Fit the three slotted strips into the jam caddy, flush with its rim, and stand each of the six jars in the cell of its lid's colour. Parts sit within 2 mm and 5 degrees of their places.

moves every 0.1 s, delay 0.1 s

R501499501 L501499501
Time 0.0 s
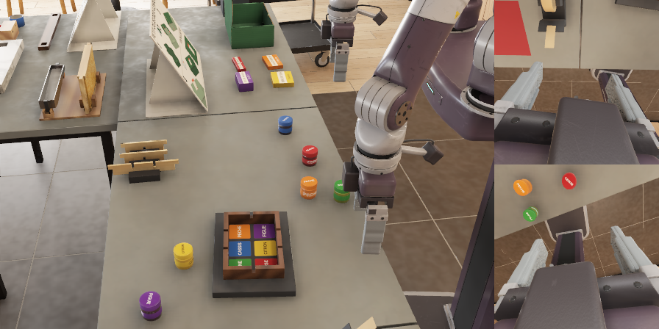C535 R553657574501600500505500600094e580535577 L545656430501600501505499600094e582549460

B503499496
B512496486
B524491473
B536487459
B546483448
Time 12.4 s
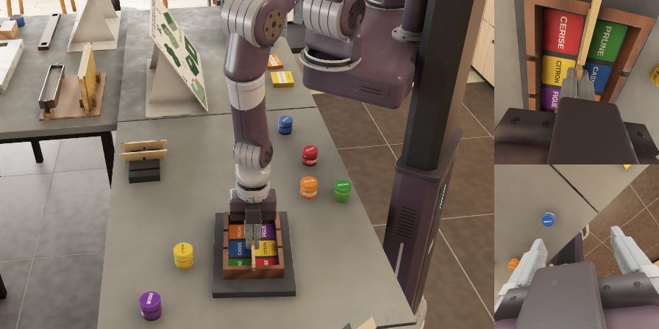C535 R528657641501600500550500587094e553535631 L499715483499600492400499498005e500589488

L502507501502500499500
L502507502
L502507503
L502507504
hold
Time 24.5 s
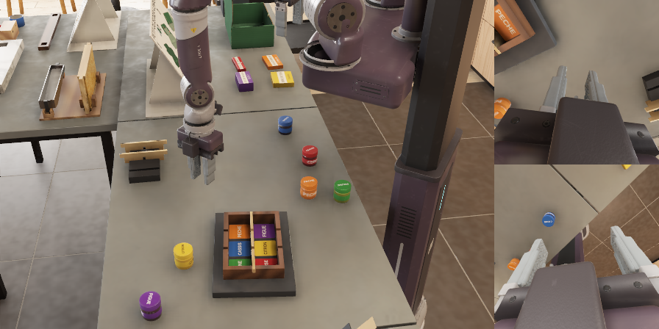C535 R528657641501600500550500587094e554535631 L470700526500600500419500559030e477573526

L473500540500519501500
L473500540500519501500
L473499542500519501500
L473499542501518500500
L472499541501519500500
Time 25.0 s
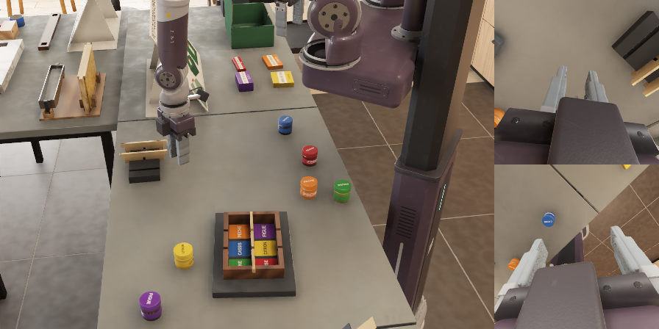C535 R528657641501600500550500587094e554535630 L454700546500600499444501583030e471575544

L471500541501519501500
L472502541501518501500
L472507540501518501500
L474512537501518500500
L482517527500513500500
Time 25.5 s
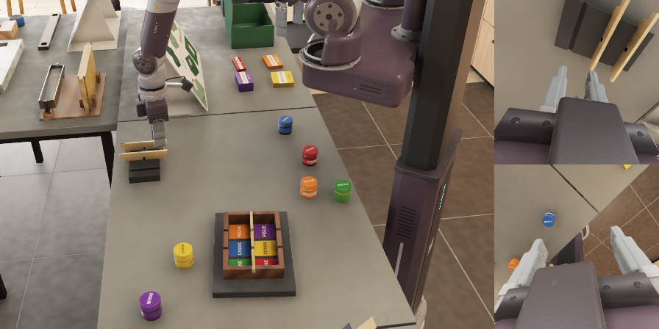C535 R528657641501600500550500587094e554535630 L439702567500600500474500597030e470583558

L490518516500507501500
L497512507501503501500
hold
hold
hold
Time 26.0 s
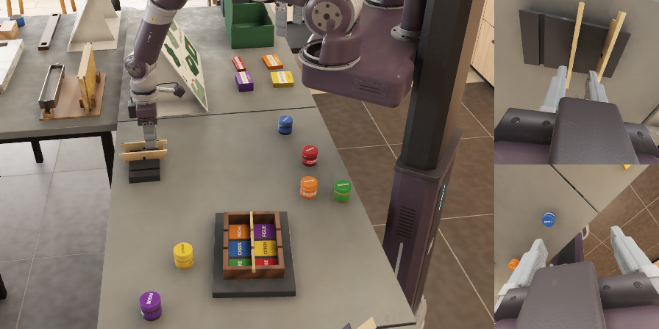C535 R528657641501600500550500587094e554535630 L434709575501600500487500599030e469593562

L501504496
L502511493
L502516494
L501516497
L501513499
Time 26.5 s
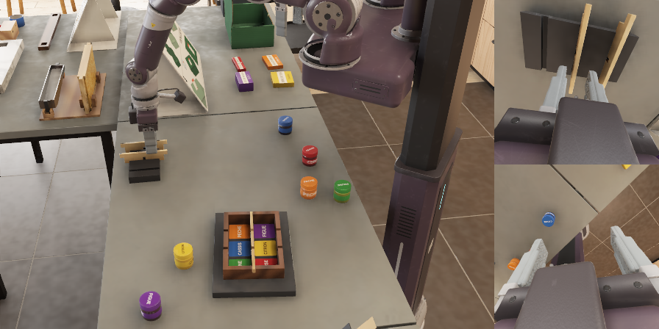C535 R528657641501600500550500587094e554535630 L434713573501600500487500599030e468596561

L501508500
L501503500
hold
hold
L501498500500501501470
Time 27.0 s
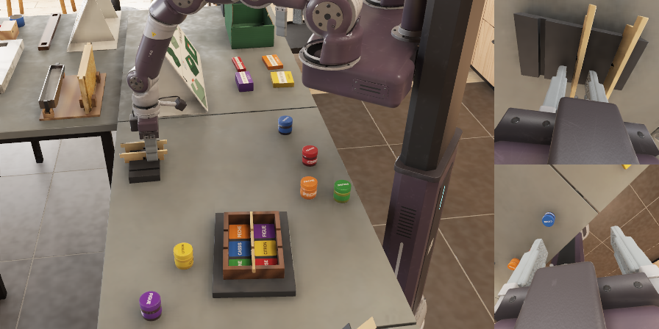C535 R528657641501600500550500587094e554535630 L434717573501600500487500599030e468600561

hold
L501499500500500500500
hold
hold
hold
L501493500
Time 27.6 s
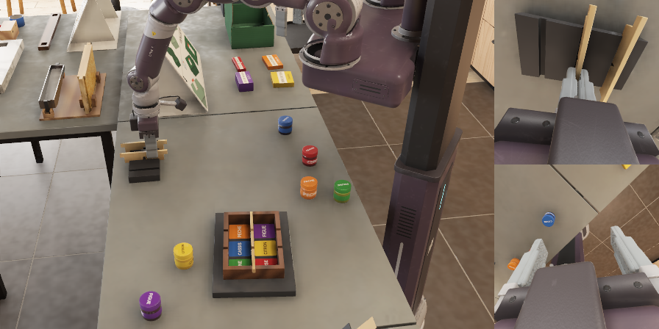C535 R528657641501600500550500587094e554535630 L434717573500600500487500599005e468600561

L502484499
L504471496
L508463491
L516464479
L524472468500501499500
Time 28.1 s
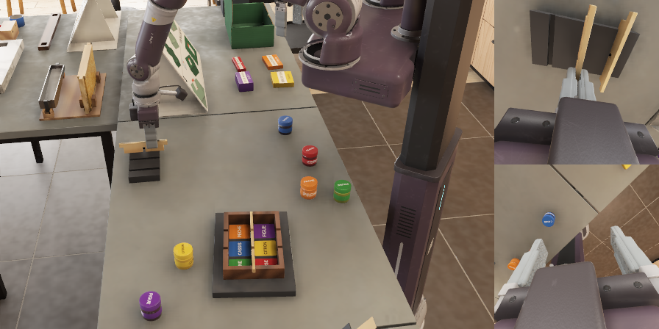C535 R528657641501600500550500587094e554535630 L435706571499600501487499599005e469589560

L530482460499502499500
L532491457
L533497456499501499500
L534499456500501500500
L534499457500502500500
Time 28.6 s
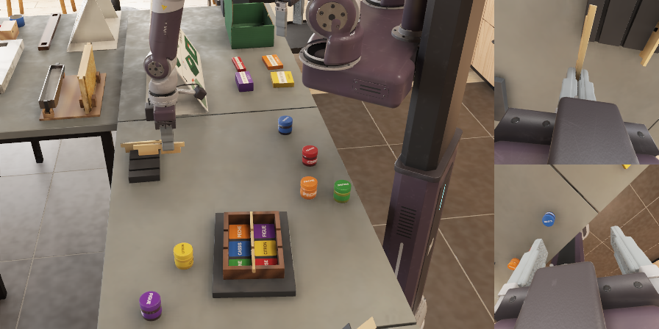C535 R528657641501600500550500587094e554535630 L450698551500600500490500599005e472574547

L534499456
Re501500500 L534500456499501499500e500496464
Re502501500 L534500456499501500500e498497461
L535500456500502500500
L534500457
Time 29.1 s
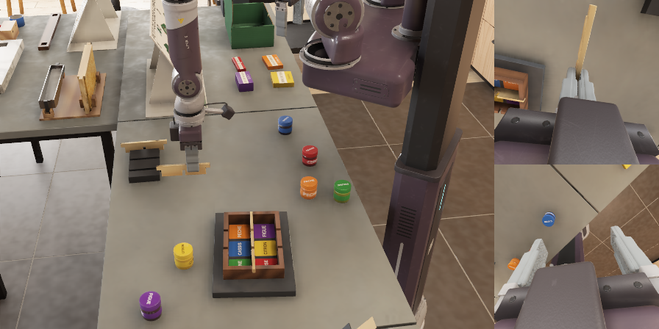C535 R528657641501600500550500587094e555536630 L467698528500600500492500600005e473571528

L534499456499501499500
L534499456
L534500457499502500500
L535500457
L534500456498501500500
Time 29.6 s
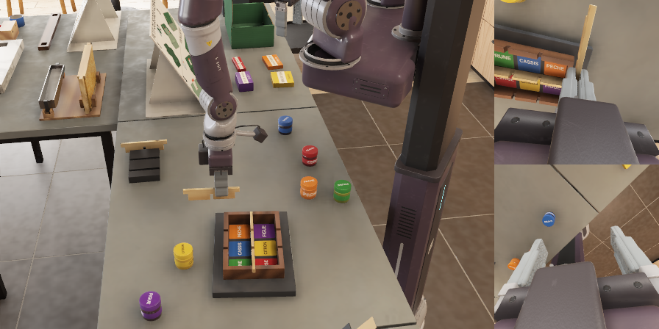C535 R528657641501600500550500587094e555536630 L485698506500600501495499600005e482571503

L534500456498501499500
L533503457499502499500
L531507460
L524511470
L516513481
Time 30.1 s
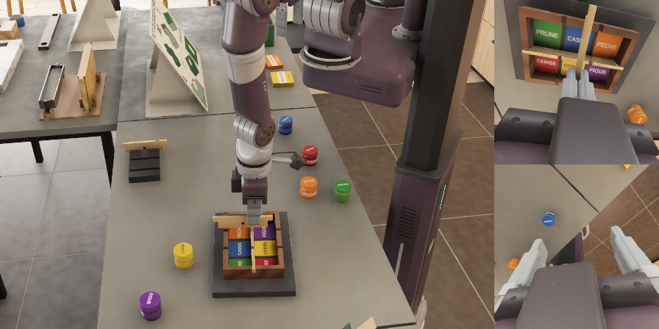C535 R528657640501600500550500587094e555536630 L501700483499600501498499600005e501573480

L507508492
L502502498
L501500501499501500500
hold
L501499500
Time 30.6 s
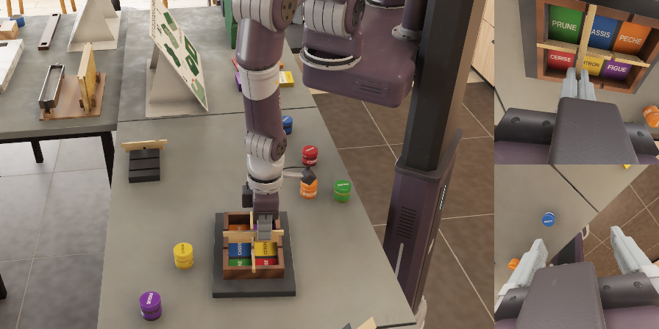C535 R528657641501600500550500587094e555536630 L505704478500600500498500600005e505577476

hold
hold
L500499500
hold
hold
hold
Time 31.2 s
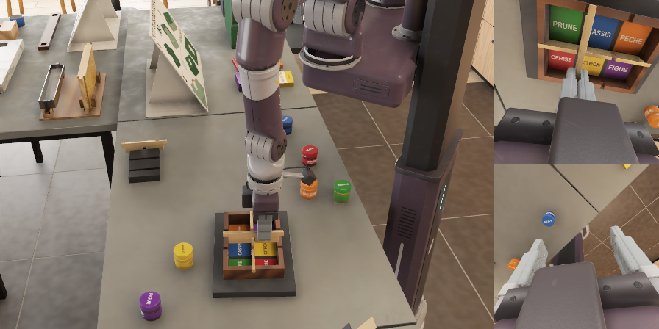C535 R528657641501600500550500587094e555536630 L505704478500600500499500600005e505577476

L500505500
L499512500
L499513500
L500510500
L501505500
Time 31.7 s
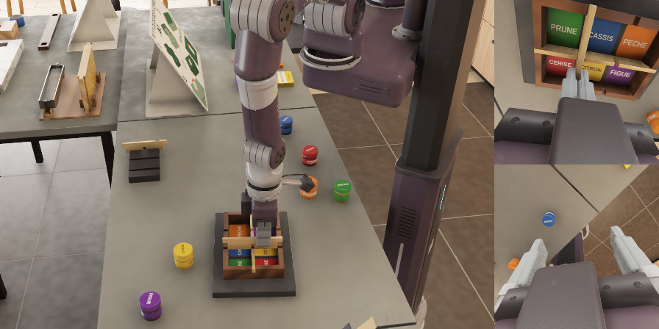C535 R528657640501600500550500587094e555536630 L505708478500600500499500600005e504581475

hold
L501499501
hold
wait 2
L501503501
L501507501
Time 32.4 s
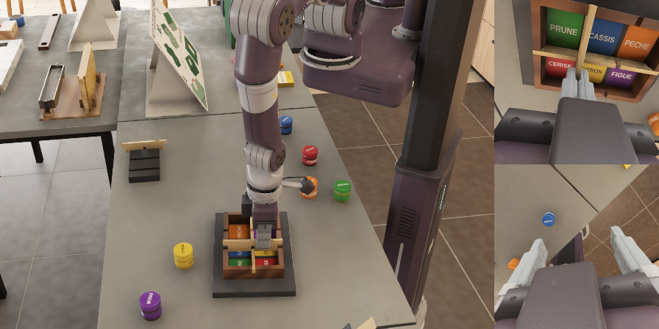C535 R528657641501600500550500587094e555536630 L505709478500600500499500600005e504582475

L501509501
L501508501
L501507501
L501506500
L500504500
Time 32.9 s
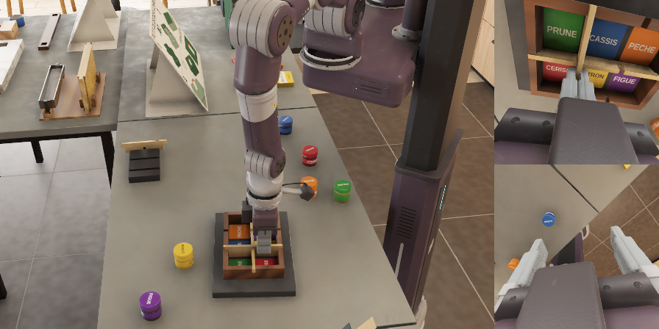C535 R528657640501600500550500587094e555536630 L505714478500600500499500600005e503587474

hold
hold
L501500501
L501500501500500500519
hold
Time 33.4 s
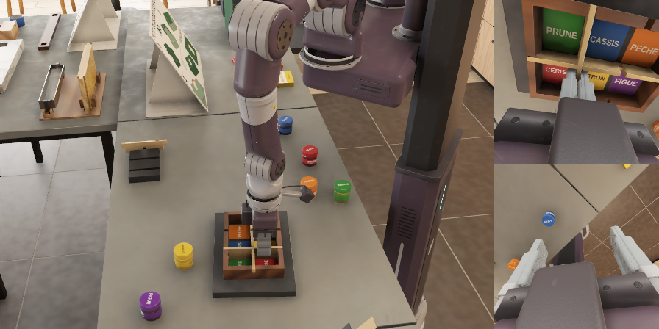C535 R528657641501600500550500587094e555536630 L505715478500600500499500600007e503588474

hold
hold
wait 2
L500487501
L498474503
L491468514500499500500
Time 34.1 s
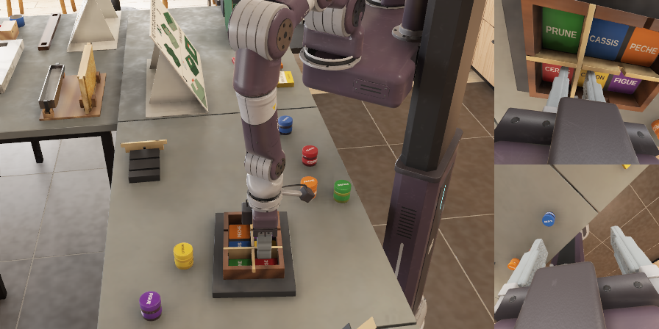C535 R528657640501600500550500587094e555536630 L505713478500600500499500600024e503586474

L483468527500499500506
L475477538500499500500
L471487545501499500500
L469495547501498500500
L469498547
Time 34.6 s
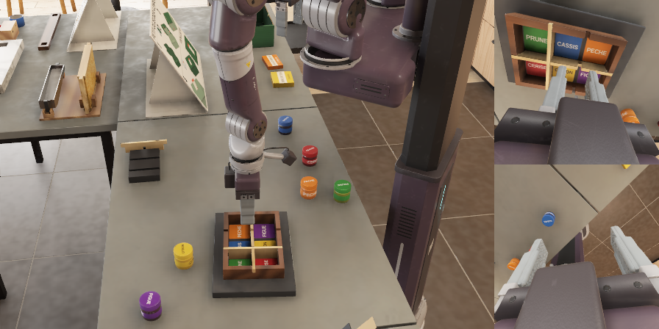C535 R528657641501600500550500587094e555536630 L497700490500600499497501600030e492573489

L469499547501499501500
L469499547
L470499548501499501500
L470499548501498501500
L469499547
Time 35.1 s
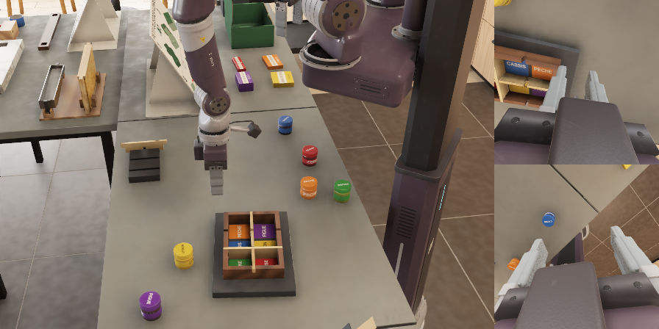C535 R528657641501600500550499587094e555536630 L478700517501600499495501600030e476573517

Re501500500 L469499547502499501500e488501544
L469499546501499501500e492502542
Re498500501 L470499546501498501500e500504540
L471499546
L469499547500499500500
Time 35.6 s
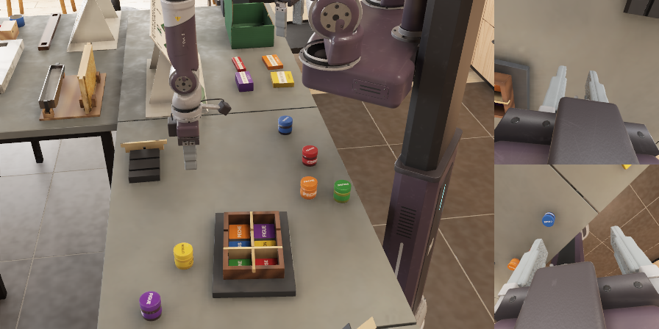C535 R528657641501600500550500587094e555536630 L462700541500600500491500600030e472574540

L469499548
L469499548501498501500
L470500548
L470501547501499500500
L470504546501499500500
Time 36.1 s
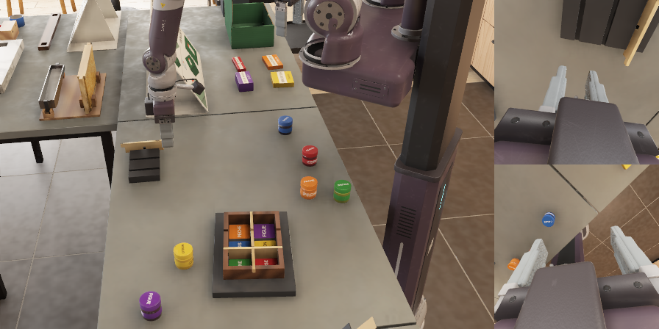C535 R528657641501600500550500587094e555535630 L445700566500600499489501599030e471579558

L472509543501498501500
L480514533
L488516520
L495510509
L499503503
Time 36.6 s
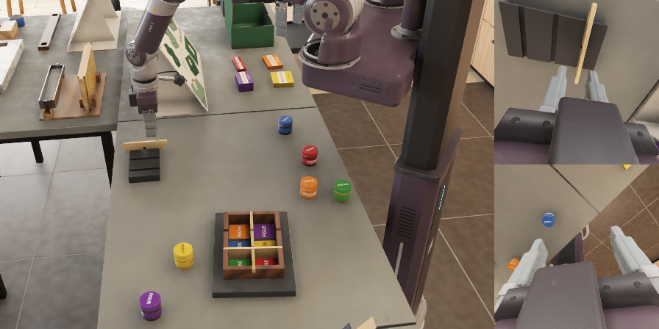C535 R528657641501600500550500587094e555535630 L433705584501600499487501599030e470593567

hold
hold
L501507500
L500514500
L500519500
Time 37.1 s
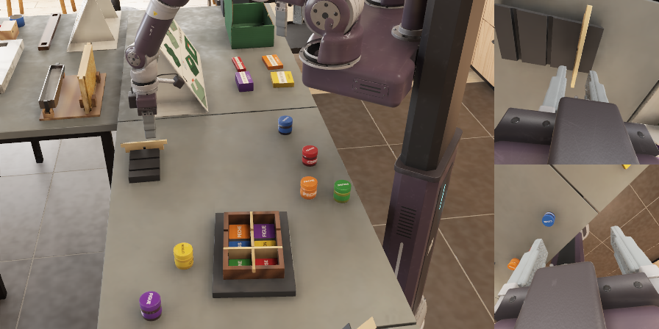C535 R528657641501600500550500587094e555535630 L432708585500600500487500599030e470595568

L501519500
L502515500
L501508500
L501503500
hold
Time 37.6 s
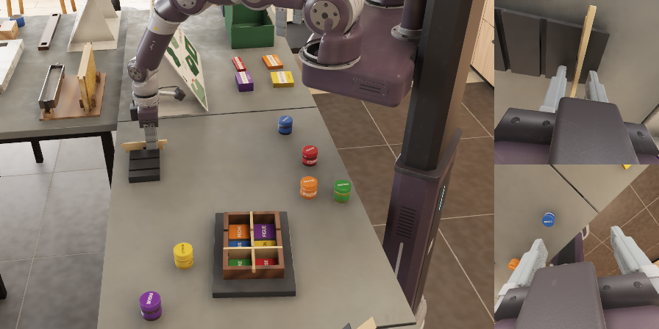C535 R528657641501600500550500587094e555535630 L432717585500600500487500599030e470604568

hold
L501499500500500500470
hold
hold
hold
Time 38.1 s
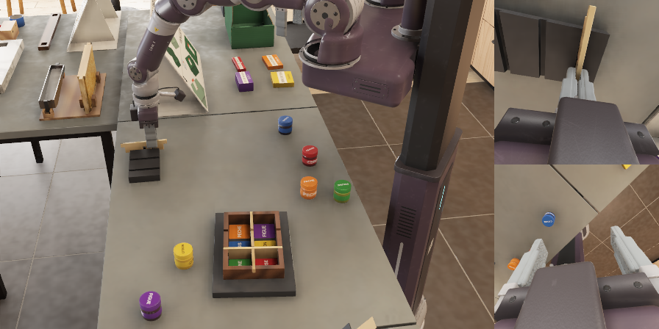C535 R528657641501600500550500587094e555535630 L432717586500600500487500599005e470604568

L501499499
hold
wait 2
L501492500
L501483499
L504471497
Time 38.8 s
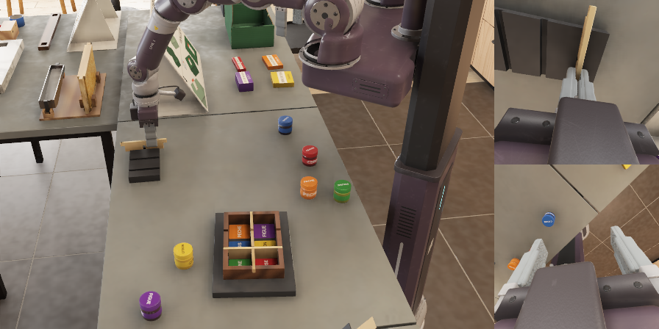C535 R528657641501600500550500587094e555535630 L432715585500600500487500599005e470603568

L508463491500501500500
L516464480
L525472468500501499500
L531483461
L533491458499501499500
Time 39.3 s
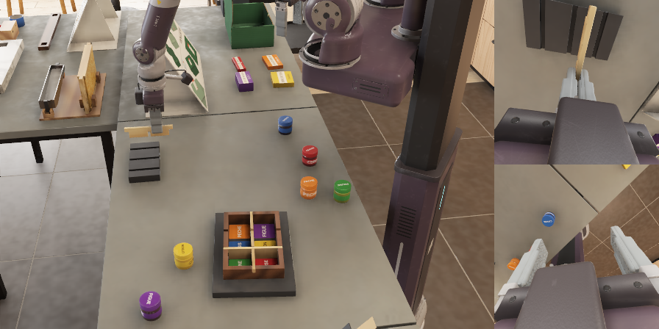C535 R528657641501600500550500587094e555535630 L440699575499600501489499599005e472583563

L533496457499502499500
L534498457499502499500
L534500457
L534500457499502499500
L535500456
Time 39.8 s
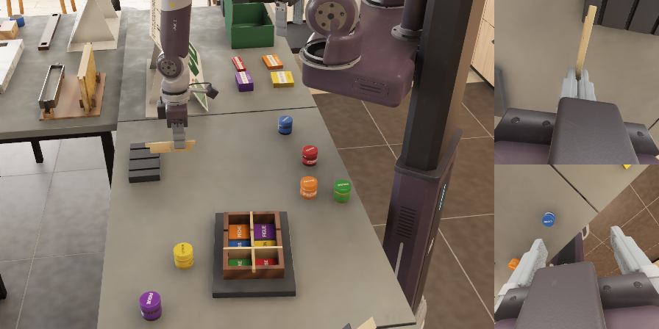C535 R528657641501600500550500587094e555535630 L457698553500600500491500600005e473573551

Re501500500 L535499456500501500500e497495466
Re502501500 L534499457500501500500e497497463
L533499457500502500500
L534500456
L535500457499501499500
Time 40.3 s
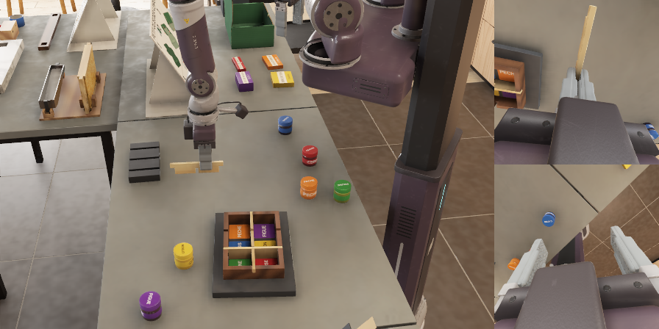C535 R528657641501600500550500587094e555536630 L475698530499600501494499600005e474571531

L534499457498501499500
L534499457498502500500
L535500456
L534501457499501499500
L535504458499501499500
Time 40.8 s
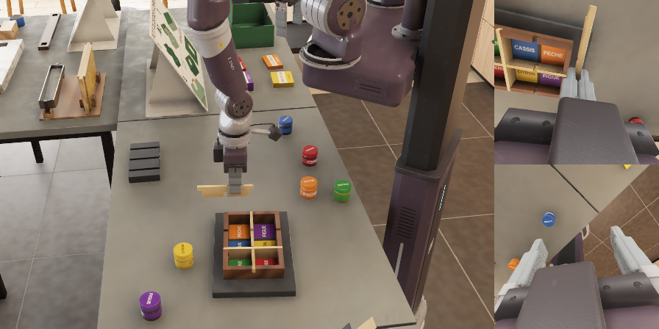C535 R528657641501600500550500587094e555536630 L492698507499600501497499600005e483572504

L533507461498501499500
L525511470498501499500
L516513481
L508508491
hold
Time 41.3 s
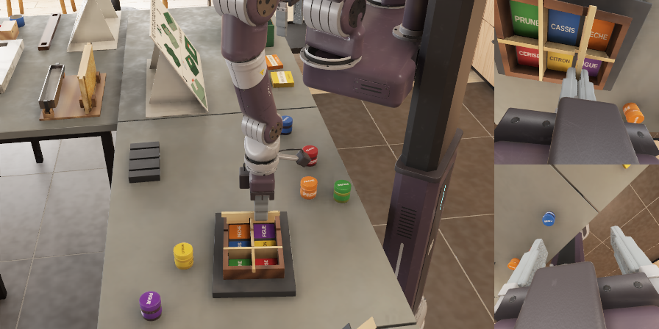C535 R528657640501600500550500587094e555536630 L505703492500600501498499600005e497577484

hold
hold
L501506500
L501513500
L501514500
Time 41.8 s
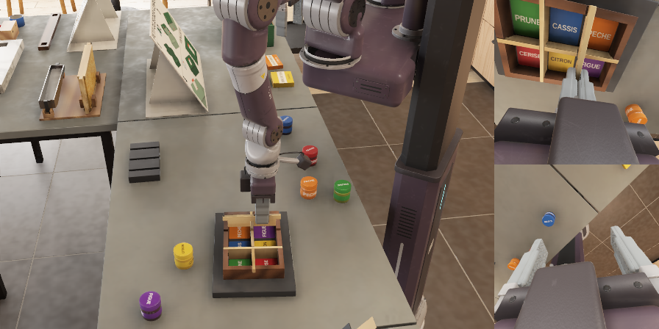C535 R528657641501600500550500587094e555536630 L505705492500600500498500600005e497578483

L501511501
L501506501
hold
hold
hold
L501503501500501500500
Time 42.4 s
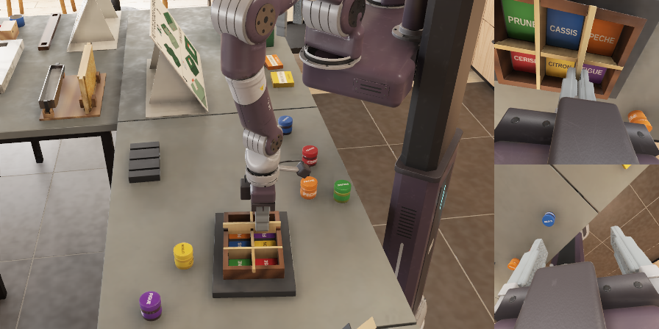C535 R528657641501600500550500587094e555536630 L505710492500600500498500600005e497584482

L502507501
L502508501
L501507500
L501507500
L501507501
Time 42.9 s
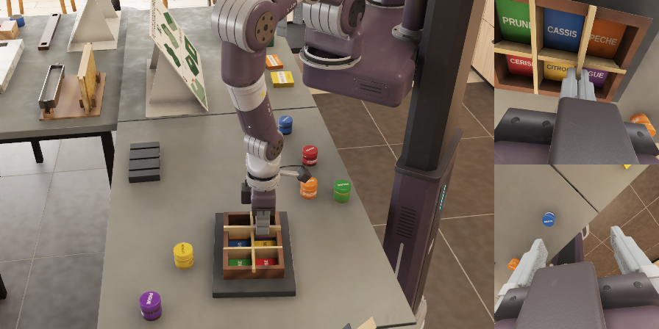C535 R528657640501600500550500587094e555536630 L505713492500600500499500600005e497587481

L501504501
hold
hold
L501500501500500500519
hold
